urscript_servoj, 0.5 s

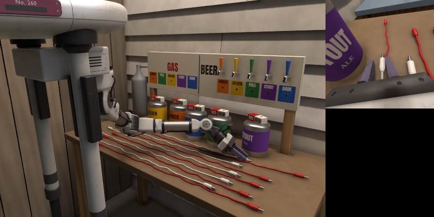R joints -36 57 88 89 92 41 36, 796 -296 17, 21 -81 -54, -96 -27 2, 30. Torso joints 644. Base. Camera -216 -724 539, 71 65 -27, 67 -74 -1
servoj([-0.6237, 0.9925, 1.5316, 1.5455, 1.6110, 0.7145, 0.6292])
rq_move(185)
set_torso([0.644])
set_base([0.000, 0.000, 0.0000])

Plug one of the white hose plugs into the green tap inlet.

servoj([-0.6019, 1.0163, 1.5453, 1.5600, 1.6761, 0.7005, 0.5543])
rq_move(254)
set_torso([0.642])
set_base([0.000, 0.000, -0.0008])
